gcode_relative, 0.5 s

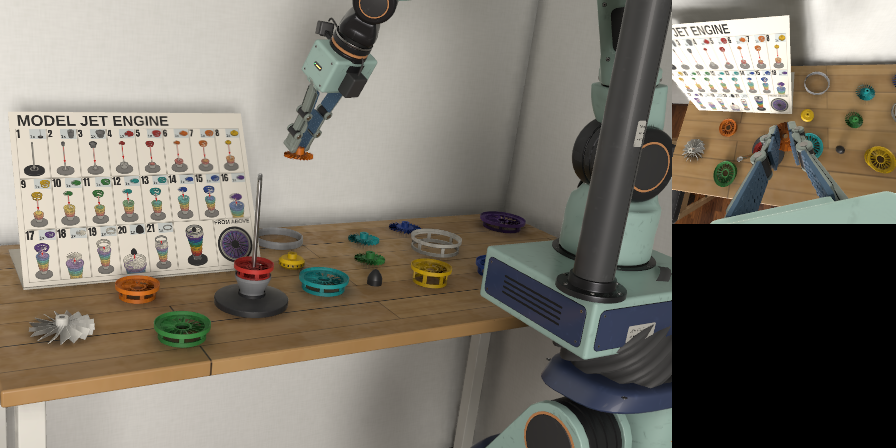R 425 322 1031, 47 15 -87, 31 -95 1, 16. Base. Camera -768 911 1300, 83 -47 -30, -46 -88 10

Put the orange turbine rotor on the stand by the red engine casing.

G91 G1 X-43.7 Y80.9 Z17.3 A0.2 B-0.1 C-3.0 S0.3
